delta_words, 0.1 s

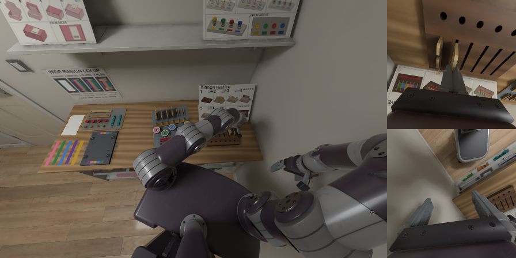R 416 609 130, 0 100 0, -93 0 36, 94. L 273 834 515, -2 94 34, -100 0 -6, 5. Base. Head 21 59. Camera 916, 0 86 51, 100 0 0

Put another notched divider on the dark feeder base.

R right 0 tipaway 0 L down 8 near 2 tipleft 1 close 5 B500500500
